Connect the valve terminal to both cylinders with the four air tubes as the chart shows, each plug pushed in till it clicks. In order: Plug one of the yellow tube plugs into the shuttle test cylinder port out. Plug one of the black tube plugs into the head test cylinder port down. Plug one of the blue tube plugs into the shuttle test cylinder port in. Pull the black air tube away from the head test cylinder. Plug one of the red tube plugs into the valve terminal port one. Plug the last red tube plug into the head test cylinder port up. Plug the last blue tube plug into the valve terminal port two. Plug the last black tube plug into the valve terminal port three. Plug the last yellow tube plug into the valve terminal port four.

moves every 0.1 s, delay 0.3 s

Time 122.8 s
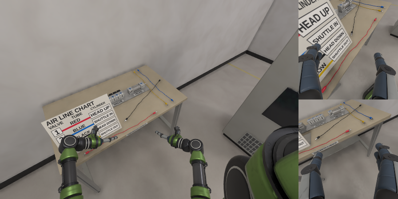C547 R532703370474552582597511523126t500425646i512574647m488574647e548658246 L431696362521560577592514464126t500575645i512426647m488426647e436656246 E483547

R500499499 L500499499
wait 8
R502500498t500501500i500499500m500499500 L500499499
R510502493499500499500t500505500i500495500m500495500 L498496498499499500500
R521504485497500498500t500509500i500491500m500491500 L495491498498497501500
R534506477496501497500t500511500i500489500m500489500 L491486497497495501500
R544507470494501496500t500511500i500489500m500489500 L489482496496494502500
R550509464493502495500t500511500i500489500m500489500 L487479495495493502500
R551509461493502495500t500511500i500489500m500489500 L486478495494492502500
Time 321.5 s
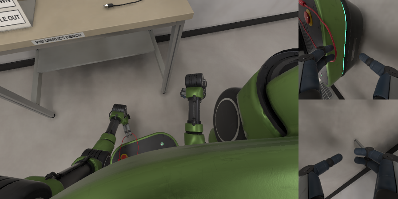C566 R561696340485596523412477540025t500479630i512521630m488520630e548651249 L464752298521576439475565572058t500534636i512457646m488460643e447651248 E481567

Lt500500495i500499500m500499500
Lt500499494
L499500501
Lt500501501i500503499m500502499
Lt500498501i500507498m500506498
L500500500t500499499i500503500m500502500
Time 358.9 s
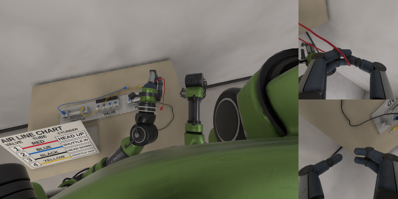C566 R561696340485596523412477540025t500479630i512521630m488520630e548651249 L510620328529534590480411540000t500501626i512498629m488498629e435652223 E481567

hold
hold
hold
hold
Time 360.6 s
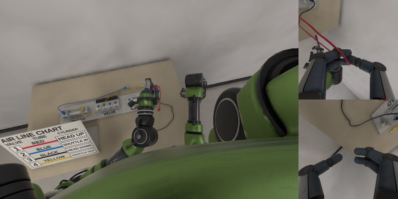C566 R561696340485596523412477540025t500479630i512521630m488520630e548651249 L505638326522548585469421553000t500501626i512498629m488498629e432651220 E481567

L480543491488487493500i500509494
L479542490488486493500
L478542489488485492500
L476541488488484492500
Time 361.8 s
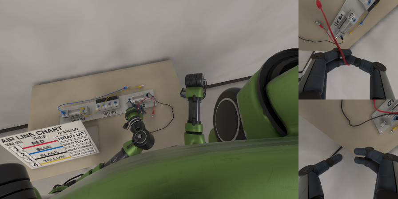C566 R561696340485596523412477540025t500479630i512521630m488520630e548651249 L482679316501574567423457548000t500501626i512498629m488498629e427650216 E481567

L467539483491480491500
L467539484492481492500
L467539484492481492500
L467540484492482492500
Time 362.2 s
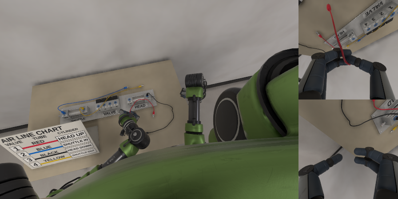C566 R561696340485596523412477540025t500479630i512521630m488520630e548651249 L472690311496580560411470535000t500501626i512498629m488498629e427650213 E481567

L467540484492482492500
L468540485492483492500
L468538485492483493500
L470536486493485494500
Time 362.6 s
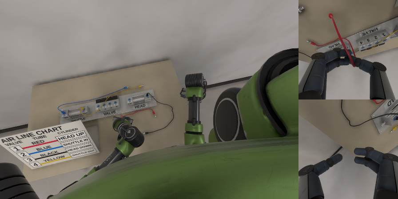C566 R561696340485596523412477540025t500479630i512521630m488520630e548651249 L462703306492585551404481518000t500501626i512498629m488498629e427649210 E481567

L471534487493487495500
L474531488494489495500
L476528489494491496500
L478525490494493496500
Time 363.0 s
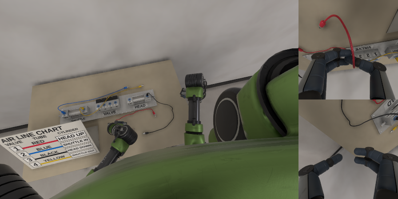C566 R561696340485596523412477540025t500479630i512521630m488520630e548651249 L452715302491590542401490501000t500501626i512498629m488498629e430649206 E481567

L479524491494495497500
L481522492494495497500
L482521493495496497500
L483519494495496498500
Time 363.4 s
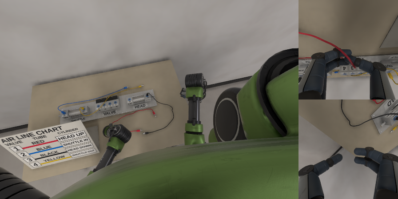C566 R561696340485596523412477540025t500479630i512521630m488520630e548651249 L444725298491593535401494491000t500501626i512498629m488498629e434649204 E481567

L485516495496497498500
L487514495496497499500
L491509496497498499500t500496497i500504497m500503498
Lt500507501i500494500m500494500
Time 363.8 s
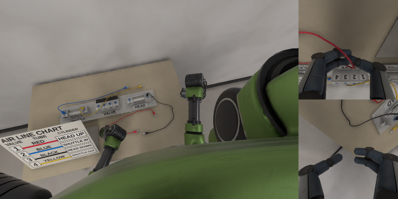C566 R561696340485596523412477540025t500479630i512521630m488520630e548651249 L438732296493595529401497486000t500501626i512498629m488498629e438649204 E481567

L498502498t500513503i500487501m500489501
Lt500513503i500489501m500488502
Lt500511503i500491502
Li500495501
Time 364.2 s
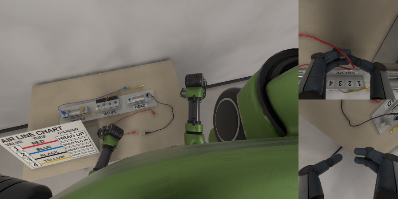C566 R561696340485596523412477540025t500479630i512521630m488520630e548651249 L435735295494597525401498484000t500503626i512497629m488496629e440649205 E481567

hold
Lt500504500i500496500m500496500
L500499500t500509500i500490500m500490500
Li500491500m500491500
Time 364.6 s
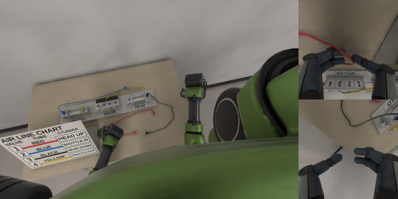C566 R561696340485596523412477540025t500479630i512521630m488520630e548651249 L434736295494597525401498484014t500516629i512486631m488485631e440649205 E481567

hold
hold
L500499499
Lt500504500i500496500m500496500
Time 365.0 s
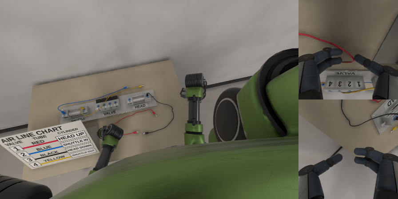C566 R561696340485596523412477540025t500479630i512521630m488520630e548651249 L434736295494597525401498484029t500524630i512478631m488478631e440649205 E481567

L501498499t500509502i500491502m500491502
L502497500t500503500i500497500m500497500
L503496500t500509506i500491506m500491506
L504495501i500494504m500494504
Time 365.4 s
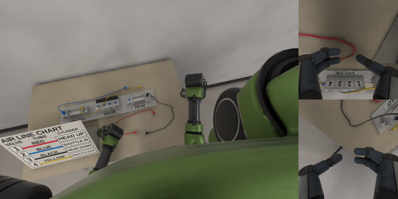C566 R561696340485596523412477540025t500479630i512521630m488520630e548651249 L434735295494597525401498484037t500528630i512473631m488474631e440649205 E481567

L504493501t500513513i500491512m500491512
L505490500t500511510i500487511m500487511
L504487500
L504483500t500505503
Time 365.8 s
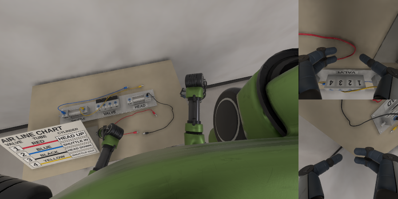C566 R561696340485596523412477540025t500479630i512521630m488520630e548651249 L435734295494597525401498484054t500536635i512465636m488465636e440649205 E481567

L503477500m500498501
L503471500
L504465500
L504461501
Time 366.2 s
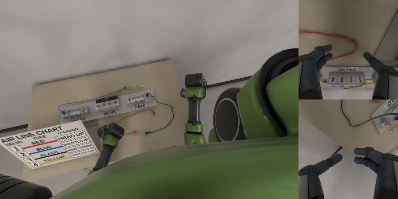C566 R561696340485596523412477540025t500479630i512521630m488520630e548651249 L436731295494597525401498484078t500547645i512452646m488453646e439649205 E481567

L505459501
L504461500
L503472500
L502484499
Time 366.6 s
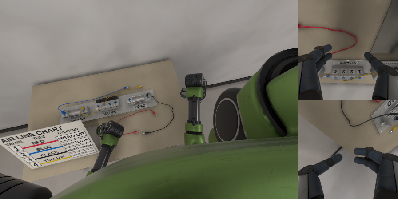C566 R561696340485596523412477540025t500479630i512521630m488520630e548651249 L438719296494597525401498484080t500549645i512452646m488452647e438648202 E481567

hold
hold
hold
L500500500
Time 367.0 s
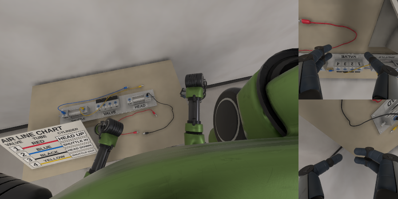C566 R561696340485596523412477540025t500479630i512521630m488520630e548651249 L439711296494597525401498484080t500549645i512452646m488452647e437648202 E481567

L502501500499502500500t500497500i500502500m500502500
L505502500498506500500t500489500i500508500m500508500
L510504500497512500500t500495498i500505498m500505499
L515506499496517500500t500496495i500505496m500505496
L518508499496521499500t500498493i500504493m500504493
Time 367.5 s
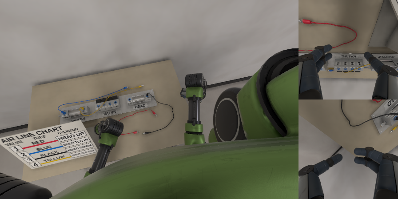C566 R561696340485596523412477540025t500479630i512521630m488520630e548651249 L439711296494597525401498485078t500548645i512453646m488453647e437648202 E481567

L519509499495523499500t500496493i500504493m500504493
L520509499495523499500t500496493i500504493m500504493
L520509499495523500500t500495493i500504493m500504493
L520509499495523500500t500495493i500504493m500504493
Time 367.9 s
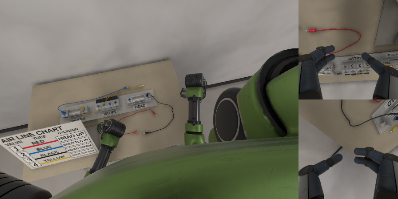C566 R561696340485596523412477540025t500479630i512521630m488520630e548651249 L444713296499598520400498506061t500540639i512462640m488461640e436648202 E481567

L520509499495523500500t500495495i500505495m500505495
L521509499495523499500t500495497i500505497m500505497
L521509499495523499500t500496499i500505499m500505499
L521509499495523499500t500495499i500510499m500511499
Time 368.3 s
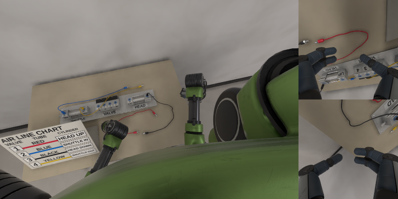C566 R561696340485596523412477540025t500479630i512521630m488520630e548651249 L450716296503599515404499528050t500534631i512467632m488466633e434648203 E481567

L520509499495523499500t500495500i500505500m500506500
L521509499495523499500t500495500i500505500m500506500
L521510498495523500500t500495500i500504500m500503500
L521510498495523500500t500499500i500501500m500501500
